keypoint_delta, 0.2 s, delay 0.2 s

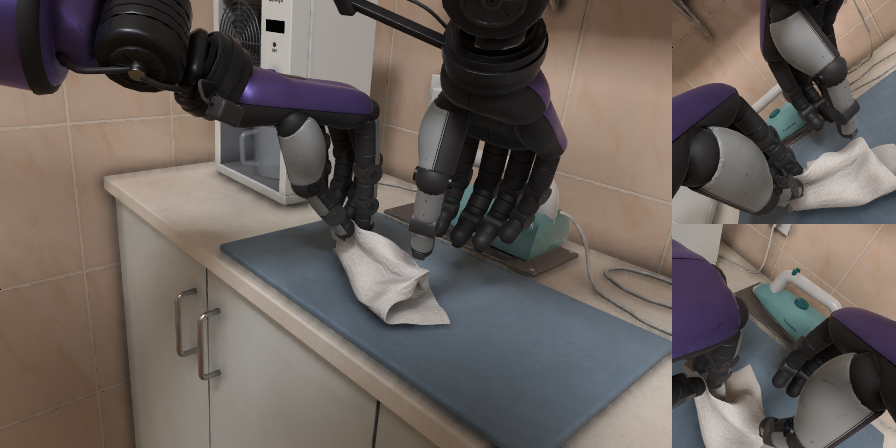R 144 255 645, -15 99 8, 55 2 83, 48, tips 26 45 218, 37 119 219, 7 119 219, -22 120 213, -49 124 191. L 38 260 691, 30 93 22, -75 37 -55, 0, tips 27 -68 218, 38 -92 221, 7 -92 220, -22 -89 213, -48 -92 192. Camera 1204, 3 37 93, 100 -7 0

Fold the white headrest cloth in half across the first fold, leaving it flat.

R498509500497499497503499504t500500500l500500500 L500500500t501472490i498518493m501506497
